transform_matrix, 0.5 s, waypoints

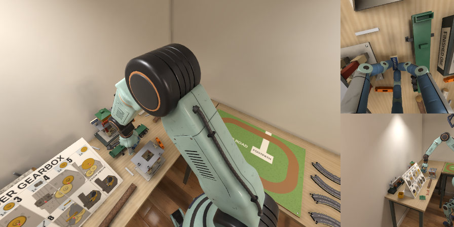R 435 204 71, 6 3 -100, 95 -29 5, 13, tips 0 -20 146, 7 5 145, -13 8 145. Base. Camera 41 174 719, 59 -31 -74, -46 -89 0
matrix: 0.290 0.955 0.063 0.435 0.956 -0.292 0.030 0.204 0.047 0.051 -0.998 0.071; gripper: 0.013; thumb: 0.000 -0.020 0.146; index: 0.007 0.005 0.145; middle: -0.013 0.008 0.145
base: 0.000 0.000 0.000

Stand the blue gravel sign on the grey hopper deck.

matrix: 0.181 0.981 0.070 0.498 0.872 -0.193 0.450 0.102 0.455 -0.021 -0.890 0.158; gripper: 0.000; thumb: 0.000 -0.014 0.143; index: 0.001 0.000 0.141; middle: -0.007 0.004 0.142
